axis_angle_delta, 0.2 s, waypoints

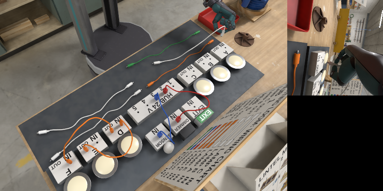R 755 -217 106, 25 -77 -58, 96 25 9, 0, tips 17 36 105, 20 56 103, 7 32 70, -8 28 67, -17 29 60. Base. Camera 752 -1006 769, -22 44 -87, 88 47 1

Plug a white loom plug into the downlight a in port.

position: 3.0 -0.9 -1.3; rotation: -0.89 0.18 0.41 6.0; gripper: 0.0; thumb: 0.3 1.8 -1.3; index: 0.3 -1.6 -1.2; middle: 0.0 0.0 0.0; ring: -0.1 0.0 -0.4; little: 0.2 0.0 0.3
base: 0.0 0.0 0.0
